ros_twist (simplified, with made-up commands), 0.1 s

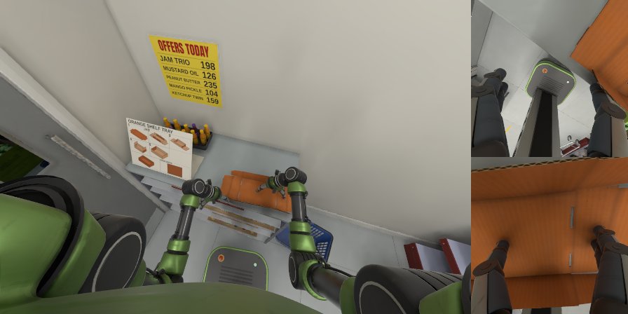R 482 -130 15, 1 -1 -100, -5 -100 1, 126, tips 0 -75 145, 12 74 147, -12 74 146. L 370 171 24, -2 3 -100, 37 -93 -3, 126, tips 0 75 145, 12 -74 147, -12 -75 146. Base. Camera 101 13 862, 57 9 -81, 16 -99 0

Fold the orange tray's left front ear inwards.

right_twist: {linear: {x: 0.000, y: 0.000, z: 0.000}, angular: {x: 0.00, y: 0.00, z: 0.00}}
right_gripper: {position: 0.117}
right_thumb: {thumb_x: 0.000, thumb_y: 0.000, thumb_z: 0.000}
right_index: {index_x: 0.000, index_y: 0.000, index_z: 0.000}
right_middle: {middle_x: 0.000, middle_y: 0.000, middle_z: 0.000}
left_twist: {linear: {x: 0.114, y: -0.060, z: -0.002}, angular: {x: 0.00, y: 0.00, z: 0.00}}
left_gripper: {position: 0.126}
left_thumb: {thumb_x: 0.000, thumb_y: 0.000, thumb_z: 0.000}
left_index: {index_x: 0.000, index_y: 0.000, index_z: 0.000}
left_middle: {middle_x: 0.000, middle_y: 0.000, middle_z: 0.000}
cmd_vel: {linear: {x: 0.000, y: 0.000}, angular: {z: 0.00}}
